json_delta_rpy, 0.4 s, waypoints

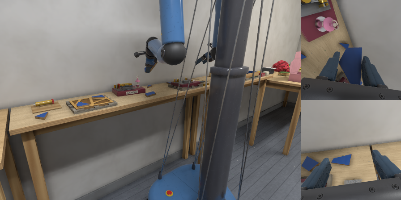R 414 -466 171, 82 5 -57, 6 -100 0, 94. L 419 72 167, 66 -30 -69, 54 -46 71, 50. Base. Camera -558 758 325, 77 -56 -31, -59 -81 0

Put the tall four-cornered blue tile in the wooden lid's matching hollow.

{"right": {"position": {"x": 0.2, "y": -0.1, "z": 0.1}}, "left": {"position": {"x": 10.6, "y": 61.2, "z": 15.6}, "rotation": {"roll": -22.2, "pitch": 20.7, "yaw": 30.3}, "grip": 0.42}}
